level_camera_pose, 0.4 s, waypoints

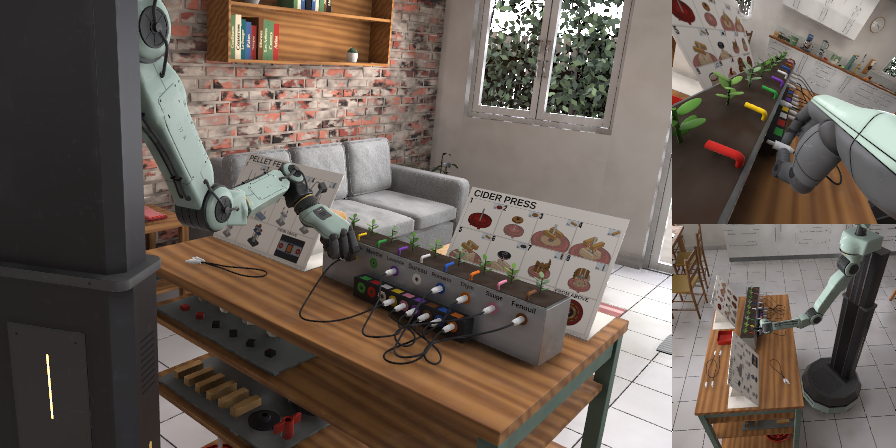R 52 532 1502, 30 95 4, 63 -17 -76, 0, tips 23 41 128, 25 67 131, 8 54 75, -14 52 66. Base. Camera 1468, 2 28 96, 100 -5 0
R513633626530595504563483424000t500500500i500500500m500500500r500500500 B500500500

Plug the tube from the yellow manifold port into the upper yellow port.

R514633627527596500562482424000t501509496i501492495m500500501r500499501
